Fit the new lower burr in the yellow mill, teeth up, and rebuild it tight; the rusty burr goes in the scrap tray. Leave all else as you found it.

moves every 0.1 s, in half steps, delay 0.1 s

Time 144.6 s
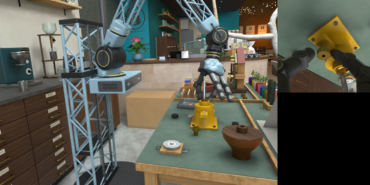C512 R573557481473595484540496408033t500470676i530616664m500527678r470620661e517404511

Ri500506495
Rr500502498
hold
hold
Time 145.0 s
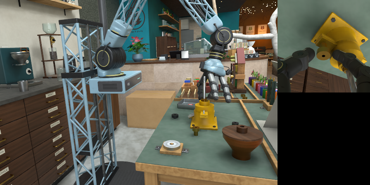C512 R573557481471595488524496403033t500470676i530625657m500527678r470624657e518405510

R500500500500498500500t500502500m500498500
R500500500500496500500t500505500m500495500
hold
R500498500500496500500t500505500m500495500
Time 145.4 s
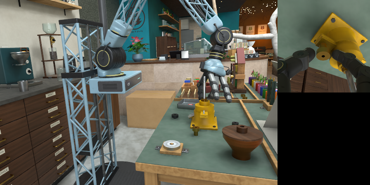C512 R573557481471595488526496403028t500473676i530625657m500525678r470625657e518405510

R500500500500492500500t500502500m500495500
R500500500500482500500m500499500
R498500502500450500500t500508497i500496503m500489496r500497503
R497500505500414500500t500515495i500493506m500479491r500493506e471482512
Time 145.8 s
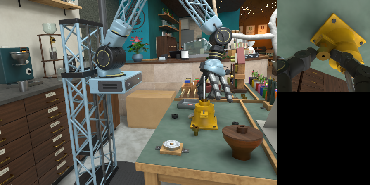C512 R573557481473595485536496407024t500474676i530625657m500522678r470625657e517404511

R495498505500396500500t500520492i500493506m500472487r500493506
R494498503500394500500i500492506r500492506
R494498503500394500500i500492506m500472488r500492506
R496498501500396498500i500492506r500492506
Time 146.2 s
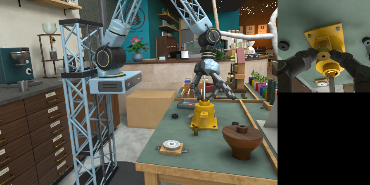C512 R572557482487595472585496448021t500476675i530617663m500521677r470618663e511400514

R494498501500398498500i500492505r500492505e447478497
R496498501500402500500i500492505r500492505
R496498499500416500500i500492505r500492505
R496498499500432500500i500492505r500492505
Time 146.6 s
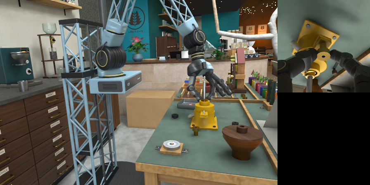C512 R572557482513595472596496529021t500476675i530606670m500520677r470607670e499395513

R498498498500438500500i500492504r500492504
R498498498500450500500
R500498498502472498500
R500498500i500497501r500496501
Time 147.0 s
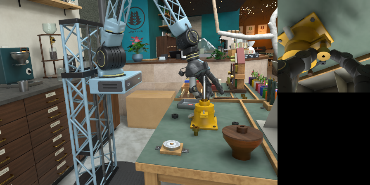C512 R571557482523595478577496563021t500476675i530598675m500520678r470598675e494395510

R500498500500500500500
hold
hold
R500496500500502500500t500511496m500483493
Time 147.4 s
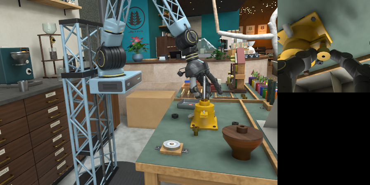C512 R571557482524595479575496566021t500476675i530595676m500520678r470594676e493395509

R500496502500508500500t500502499m500497499
R502498502500522500500t500499500m500501500
R502498502500540500500
R502500502500560500500t500499500e529504520
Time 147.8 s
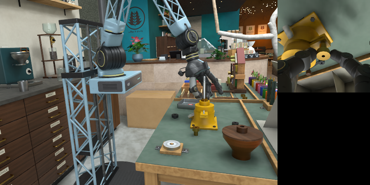C512 R572557482521595477582495557024t500474676i530595676m500522678r470594676e496395512

R502500502500574500500m500501500
R504500501500584500500t500497500i500502499m500504500r500502499
R504500501500592502500t500496500m500504500
R504502499500598502500
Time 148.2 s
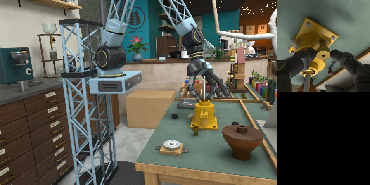C512 R572557482509595470599495513027t500473676i530595676m500523678r470594676e501396514

R506502497500600502500t500499500i500512494m500502500r500512494e548524493
R504500499500598500500i500520489r500519490
R504500497498598500500i500520488r500517490
R504500497500600502500i500515489r500517488e540524482
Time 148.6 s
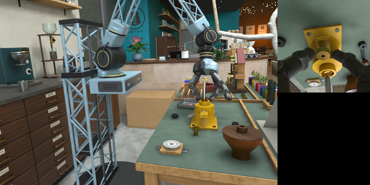C512 R572557482484595474577495436033t500470676i530611668m500527678r470609669e513402514

R503500495500600502500i500509493r500512491
R501500494500576500500i500506494
R500500500500536500500r500504497
R500500500i500502498
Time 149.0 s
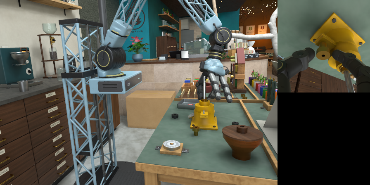C512 R573557481471595487528496404033t500470676i530622659m500527678r470623659e518405511

Rr500501499
Ri500501499
hold
Rt500502500m500498500
Rt500505500m500495500
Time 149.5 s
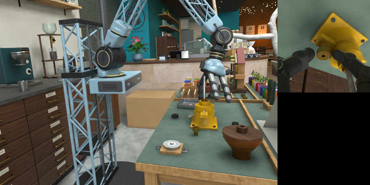C512 R573557481471595488525496403033t500471676i530624657m500527678r470625657e518405511

R500500500500498500500
R500500500500496500500t500505500m500495500
R500500500500496500500t500499500m500495500
R500498500500492500500t500503499i500500501m500495498r500499501
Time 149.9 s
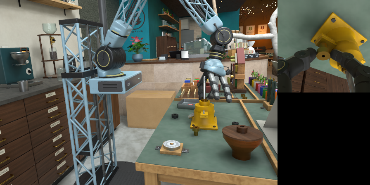C512 R573557481471595488527496404025t500474676i530624657m500522678r470625657e518405511

R498500502500482500500t500511496i500497503m500485494r500494505
R499500504500450500500t500519493i500493506m500476489r500493506e484488504
R497498505500414500500t500519493i500493506m500473488r500493506
R497498505500396500500t500519493i500492506m500473488r500492506
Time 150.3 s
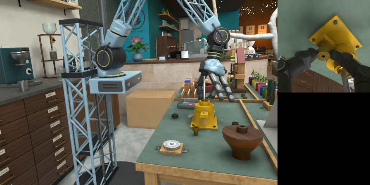C512 R572557481477595479559496419021t500476675i530619661m500520677r470619662e515403512

R497498505500394500500i500492506r500492506
R494498503500394500500i500492506m500473488r500492506
R494498501500396498500i500492505r500492505e446476503
R494498501500398498500i500492505r500492505
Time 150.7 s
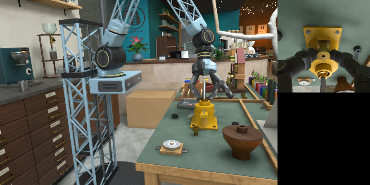C512 R572557482499595469599496485021t500476675i530610668m500520677r470609669e506398515

R494498499500402500500i500492505
R496498499500416500500i500492505r500494503
R496500499500432500500i500492504
R496500499502438500500r500496502
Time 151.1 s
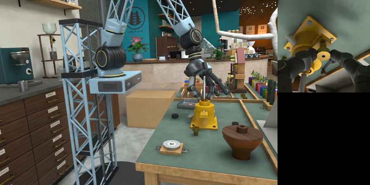C512 R571557482518595474588496546021t500476675i530600674m500520677r470601674e497395513

R498496498502450500500r500495502
R500492498500474500500i500497501
R500490500500492500500
Ri500498501r500497501
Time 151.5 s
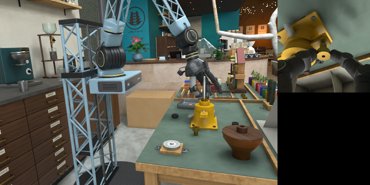C512 R572556482524595479575496566021t500476675i530596676m500520677r470596675e492394510

hold
hold
hold
R500498500
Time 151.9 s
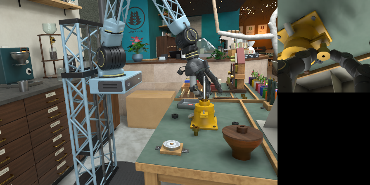C512 R571556482524595480575496566021t500476675i530595676m500520677r470594676e491394509

hold
R502482502500504500500
R503464506500510500500
R509466519500518500500
R517484534500526500500e511496523
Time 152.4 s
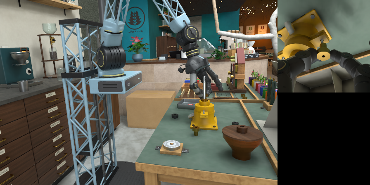C512 R572552482523595479577496563021t500476675i530595676m500520677r470594676e489393511

R519510538500532500500e534508509
R517528534500534500500e549514501
R516538530500536500500e559520500
R516548526500540500500
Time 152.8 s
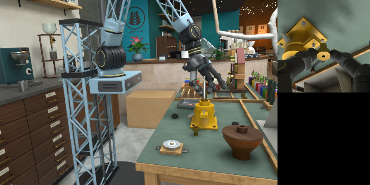C512 R575553489518595474589495545021t500476675i530595676m500520677r470594676e495394514

R511562521500546500500
R506566515500544500500
R505558507500532500500
R501540504500518500500
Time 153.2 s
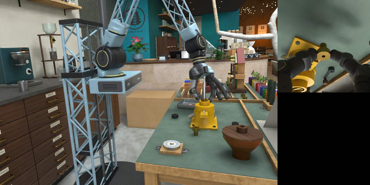C512 R578567494508595470599496512021t500476675i530595676m500520677r470594676e514402513

R498520500
hold
hold
R500498500
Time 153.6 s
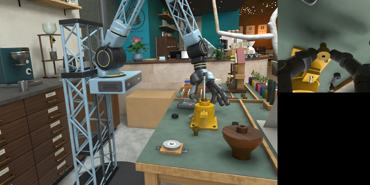C512 R577571494506595470600496507021t500476675i530595676m500520677r470594676e517404513

R500502500
R500510500
R502518500
R502520500
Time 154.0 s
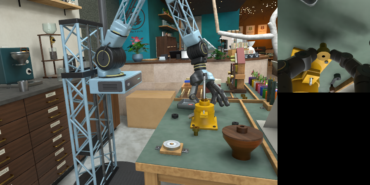C512 R577573494506595470600496507021t500476675i530595676m500520677r470594676e519405513

R500516500
hold
R500502500
hold
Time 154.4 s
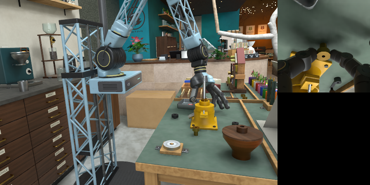C512 R578575494506595470600496507021t500476675i530595676m500520677r470594676e521406513

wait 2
Rt500515495m500478491
Rt500506498m500491497
Rt500499500m500500501
R500500500500502500500m500501500
Rt500499500
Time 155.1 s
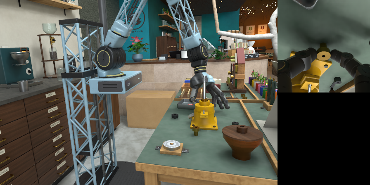C512 R578575494506595470600496507024t500475676i530595676m500522678r470594676e521406513

R500496500t500499500m500500499
R500476500t500498500m500502500
R497452494498502500500t500493500i500509496m500507500r500509496
R488436475492512501500t500489500i500517491m500511500r500519490e453470509
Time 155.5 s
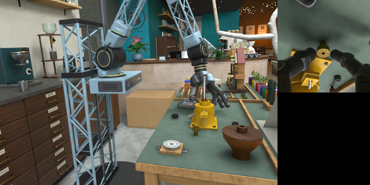C512 R577570494506595469600496506029t500472676i530597676m500525678r470596676e517403514

R481434454488522502500t500488500i500520488m500512500r500520489
R476440431484530502500t500488500i500519487m500512500r500517488
R470448417480536505500t500488500i500513490m500512500r500513490
R468462414481534507500t500488500i500508493m500512500
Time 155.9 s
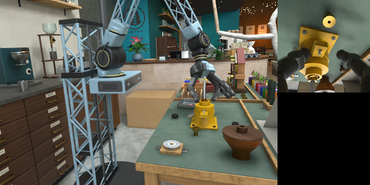C512 R573558482499592460599496489054t500460676i530618663m500538678r470616664e510399516

R471478419483528506500t500487500i500504496m500512500r500506495
R478504441489520506500t500487500i500505496m500512500
R487528465492512503500t500487500i500505496m500512500
R494540487t500491500i500505496e532524481
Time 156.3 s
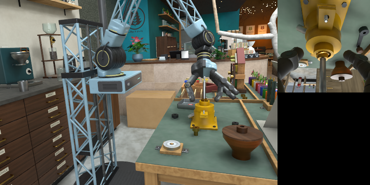C512 R568555468488587453596498471082t500446676i530622659m500552678r470624658e510400515

R497536496t500495500e526520484
R500520500i500501499
hold
R500500502
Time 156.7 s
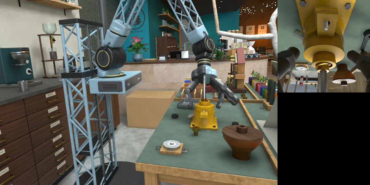C512 R567561466487587452595498470095t500440676i530625657m500558678r470624657e516403512

hold
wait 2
R498500498t500504500m500496500
Rt500507500m500493500
R500500498t500511500m500490500
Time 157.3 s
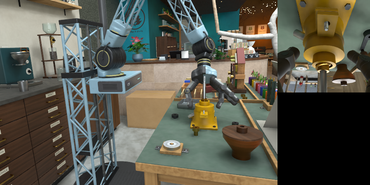C512 R567562466487587452595498470092t500441676i530625657m500557678r470624657e516403512

Rt500510500m500489500
Rt500508500m500495500
Rt500499500m500501500
Rt500506499i500497502m500489499r500498502
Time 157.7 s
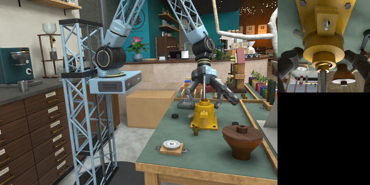C512 R567561466487587452595498470078t500449676i530625657m500550678r470624657e516403512

R500500500500502500500t500513498i500494505m500476496r500493506
Rt500520497i500493506m500467494
R500498500500500500500i500492506m500469494r500492506
R498494500t500522496i500492506m500468493r500492506
R498486500i500492506r500492506
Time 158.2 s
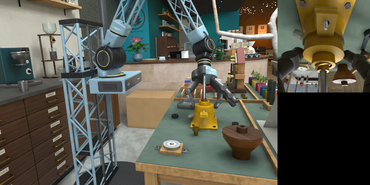C512 R567561466486587452595498469074t500450676i530618663m500547678r470617663e516404512

R500466500i500492505r500492505
R500444500i500492505r500492505
R500424500t500521497i500492505r500492505
R500416500i500492505r500492505
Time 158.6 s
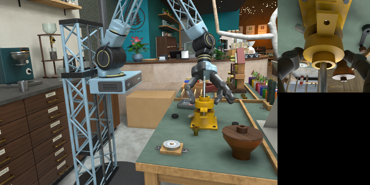C512 R567555466487587452595498470073t500450676i530608670m500547678r470607670e511400514

R500414500i500492505
R500414500
R500414500
R500418502
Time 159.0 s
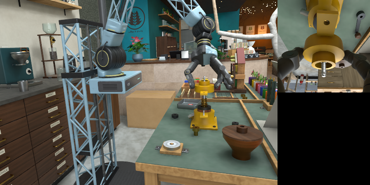C512 R567535466487587452595498470073t500450676i530598675m500547678r470600675e496392522

R503426504
R510436511500498500500i500501499
R529460532500492500500
R548484556498486500500
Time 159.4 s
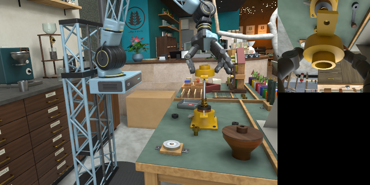C512 R568520468488587452596498471073t500450676i530598675m500547678r470600675e489389528

R565518574498480502500i500498500e532510496
R568546579500476502500
R565566576500472500500i500497501
R561578572500468498500
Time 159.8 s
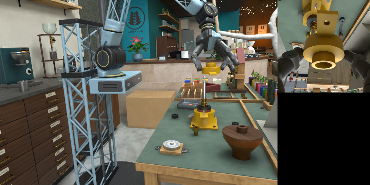C512 R582525483494586450599498486073t500450676i530596675m500547678r470600675e499392526

R554588569500466500500
R549594560502468500500
R544600552502468498500
R539604547502470498500e581544487
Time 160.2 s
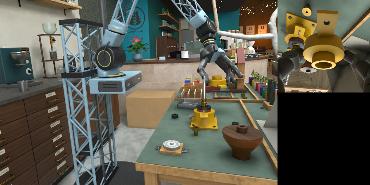C512 R593544497506586450600499509073t500450676i530595676m500547678r470600675e514399525

R530606540502474500500e581548489
R524602529502478500500e576550493
R513582518500484498500e560544498
R505558509500490498500
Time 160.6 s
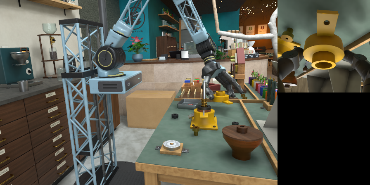C512 R599564504514587452597499525073t500450676i530595676m500547678r470600675e528407523

R500532502
hold
hold
hold
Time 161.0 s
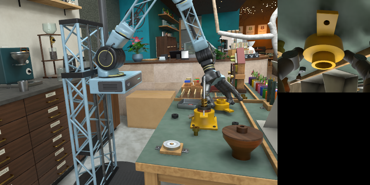C512 R600572505516586452596498530073t500450676i530595676m500547678r470600675e534412523

R500506498
R500512498
R500518500
R500518500
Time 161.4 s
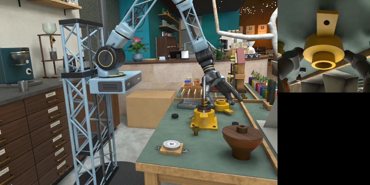C512 R600574505516587453596498529073t500450676i530595676m500547678r470600675e535413523

R498512500
hold
hold
hold
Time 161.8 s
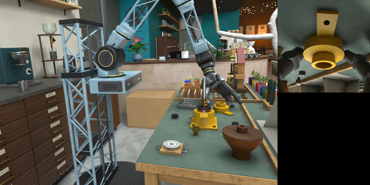C512 R600576505517587453596498530073t500450676i530595676m500547678r470600675e536414523

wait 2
R500500500t500511499m500483498
Rt500501500m500499500
Rt500499500m500501500
hold
Rt500499500
R500494500t500499500m500501500
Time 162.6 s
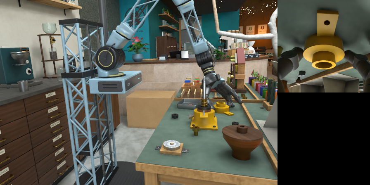C512 R600576505517587453595498530078t500448676i530595676m500550678r470600675e536414523

R500470498500502500500t500495500i500502499m500504500r500502499
R495442495500506500500t500491500i500515492m500509500r500513492
R481426478500514500500t500491500i500517491m500509500r500518488
R466424460500522500500t500494500i500516490m500506500r500517488
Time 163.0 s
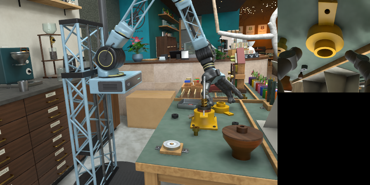C512 R599566503514586452597498525092t500442676i530607670m500557678r470610669e529408523

R446440435500532500500i500515489m500502500r500512491
R430456419500540500500t500499500i500513490r500509493e448474477
R423474408500544500500
R422486404500546500500i500505496
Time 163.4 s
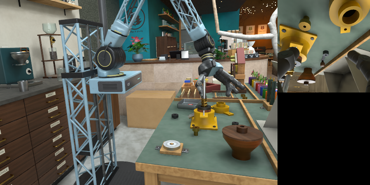C512 R587556490504587450600497502096t500439676i530622660m500559678r470623659e519402521

R423498408500542502500r500502498
R427506413500536502500
R442512431500524500500
R459520455498514500500
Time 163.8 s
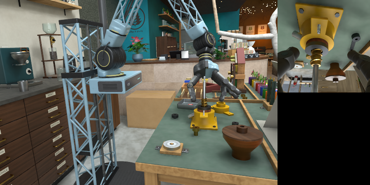C512 R570557469489587452596497473096t500439676i530625657m500559678r470623659e513401515

R481530478
R495534495
R500522500
R500508500500500500500
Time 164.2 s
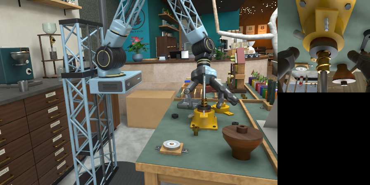C512 R567563466487586451595497470096t500439676i530625657m500559678r470623659e517404512

hold
hold
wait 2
Rt500503500m500497500r500502498
R500500502t500507500m500493500
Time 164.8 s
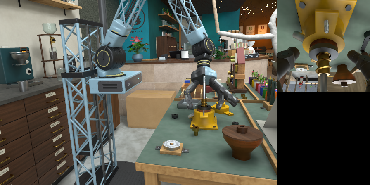C512 R567563466487587452595497470095t500439676i530625657m500558678r470623659e517404512

Rt500510500m500490500
Rt500510500m500489500
Rt500508500m500488500
Rt500508500m500488500
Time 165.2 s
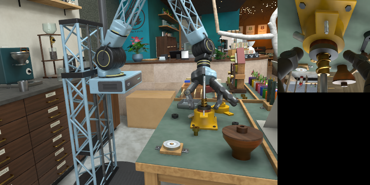C512 R567563467487587452595497470073t500450676i530625657m500546678r470622660e517404512

Rt500509500m500488500
Rt500511500m500495500
Rt500511500m500495500
Rt500502500i500499501m500495499r500502498
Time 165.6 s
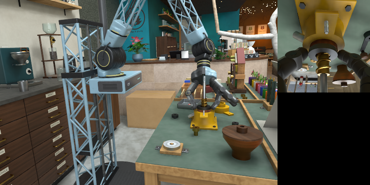C512 R567563467487587452595497470055t500459676i530625657m500538678r470622660e517404512

Rt500506498i500494505m500484496r500499501
Rt500512496i500493506m500473492r500495504
R500498500t500515496i500492506m500474492r500492506
R500496500t500518496i500492506m500473492r500491506
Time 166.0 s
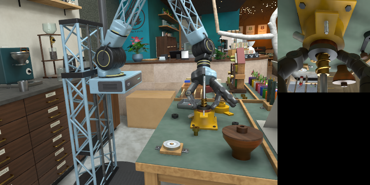C512 R567563467487587452595497470052t500459676i530619662m500534678r470618663e517404512

R500492500t500518496i500492506r500492506
R500486500i500492505r500492505
R500466500i500492505r500492505e472484504
R500444500i500492505e457474510
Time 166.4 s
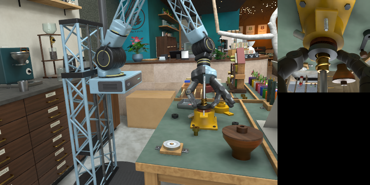C512 R567559467487587452595497470052t500459675i530608669m500534677r470606671e514402513

R500424500i500492505r500494503e444468520
R500418500i500492505r500494503
R500416502
R498414500r500495502
